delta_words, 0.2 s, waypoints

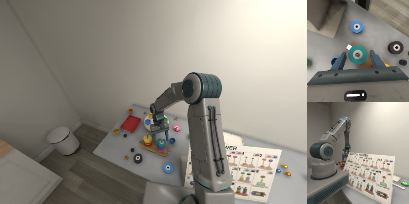R 52 668 396, 14 89 -44, -95 0 -30, 68. Base. Camera 780, 0 65 76, 100 0 0

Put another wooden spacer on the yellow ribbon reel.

R left 7 up 39 near 1 ccw 1 B500500500
